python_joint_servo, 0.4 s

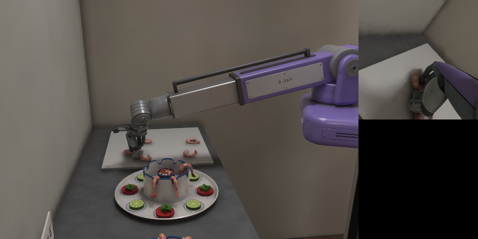R joints -22 78 201 -38 -73 87, 742 170 9, 0 0 -100, 57 -82 0, 9, tips 18 28 104, 17 68 105, 6 36 86, -8 31 78, -18 32 70. Torso joints 703. Base. Camera 244 1231 532, 27 -91 -31, -96 -28 -1
arm.servo_j([-0.387, 1.359, 0.201, -0.659, -1.270, 1.523])
arm.gripper.move(0.009)
arm.move_thumb(0.018, 0.028, 0.104)
arm.move_index(0.017, 0.068, 0.105)
arm.move_middle(0.006, 0.036, 0.086)
arm.move_ring(-0.008, 0.031, 0.078)
arm.move_little(-0.018, 0.032, 0.070)
torso.move(0.703)
base.move(0.000, 0.000, 0.000)

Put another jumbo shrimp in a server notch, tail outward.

arm.servo_j([-0.388, 1.355, 0.201, -0.658, -1.267, 1.527])
arm.gripper.move(0.004)
arm.move_thumb(0.018, 0.032, 0.104)
arm.move_index(0.018, 0.064, 0.105)
arm.move_ring(-0.008, 0.031, 0.077)
arm.move_little(-0.018, 0.032, 0.071)
